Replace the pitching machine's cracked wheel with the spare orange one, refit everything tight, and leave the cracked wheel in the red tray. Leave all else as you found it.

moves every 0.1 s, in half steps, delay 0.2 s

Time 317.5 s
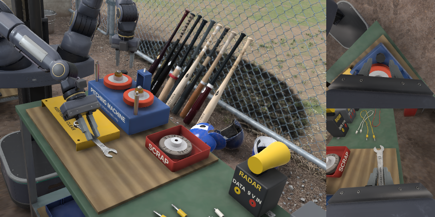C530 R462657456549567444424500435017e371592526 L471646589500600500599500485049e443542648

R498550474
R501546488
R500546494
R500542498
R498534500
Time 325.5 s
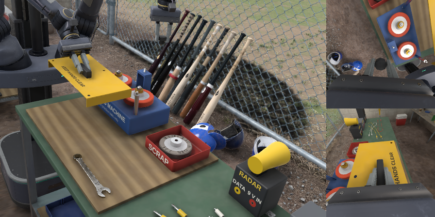C530 R447624527549558435420500440020e356545568 L509606571500600500406500467032e443551612

R591478563 L498498502500476500500
R587478562 L496498500500496500500
R581482556
R564492545
R545504533
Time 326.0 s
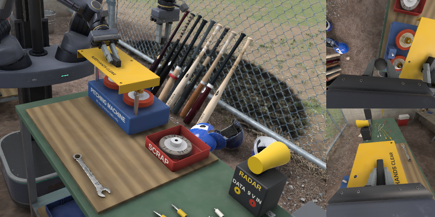C530 R471620543549558435420500440020e374552573 L509606570500600500426500433032e441552611

R525518518
R513530511
R502534504
R496536502
R496534500
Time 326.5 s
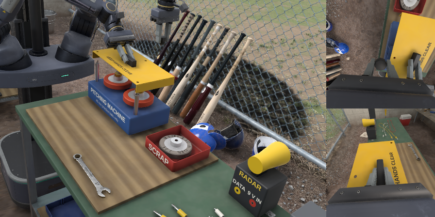C530 R481625549549558435420500440020e382557576 L509606570500600500425500433032e441552611

R496530500
R496518502
R498506502
hold
hold
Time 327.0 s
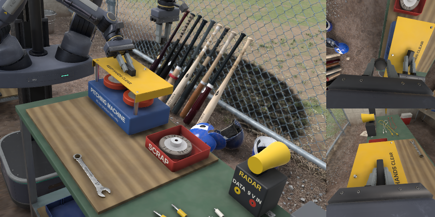C530 R480633549549558435420500439020e385559576 L509606570500600500425500433032e442552611

R498502502
R498508500500500498528
R498508500
hold
hold
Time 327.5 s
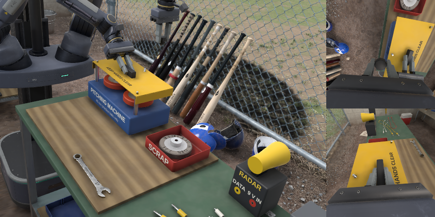C530 R480634549550557435420500439020e385559577 L509606571500600500425500433032e442552611

hold
R496500500
hold
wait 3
R488476507 L479512494
R479454510 L463528483
